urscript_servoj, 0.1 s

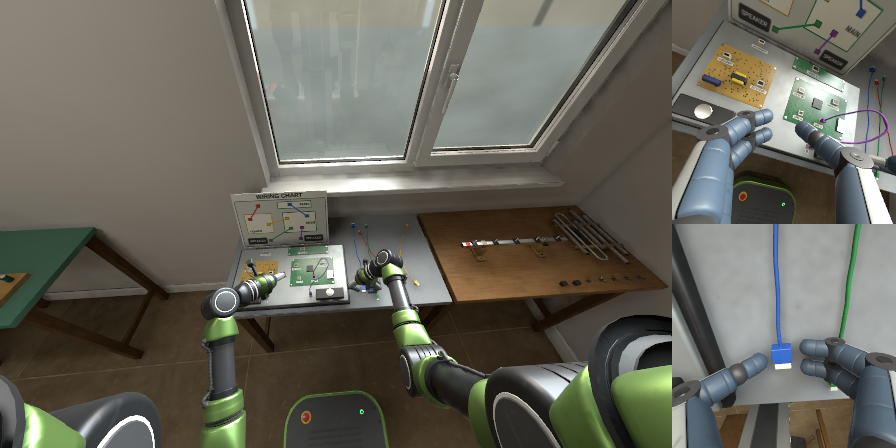R joints 1 11 75 40 -87 87, 533 -156 761, 0 0 -100, -1 -100 0, 31, tips 0 -25 129, 12 23 130, -12 23 131. L joints 9 -14 124 51 -72 85, 511 189 955, 62 -5 -79, 22 -95 23, 24, tips 0 21 145, 12 -20 147, -12 -20 147. Torso joints 664. Base. Camera 111 -6 1668, 67 -5 -74, -7 -100 0
servoj([0.0144, 0.1994, 1.3038, 0.7015, -1.5206, 1.5187]) # right
rq_move(192) # right
set_thumb([0.000, -0.025, 0.129]) # right
set_index([0.012, 0.023, 0.130]) # right
set_middle([-0.012, 0.023, 0.131]) # right
servoj([0.1658, -0.2441, 2.1653, 0.8928, -1.2553, 1.4778]) # left
rq_move(206) # left
set_thumb([0.000, 0.021, 0.145]) # left
set_index([0.012, -0.020, 0.147]) # left
set_middle([-0.012, -0.020, 0.147]) # left
set_torso([0.664])
set_base([0.000, 0.000, 0.0000])

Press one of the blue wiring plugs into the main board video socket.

servoj([0.0138, 0.1998, 1.3028, 0.7006, -1.5200, 1.5190]) # right
rq_move(213) # right
set_thumb([0.000, -0.020, 0.130]) # right
set_index([0.012, 0.018, 0.130]) # right
set_middle([-0.012, 0.019, 0.131]) # right
rq_move(207) # left
set_index([0.012, -0.021, 0.147]) # left
set_base([0.000, 0.000, 0.0001])
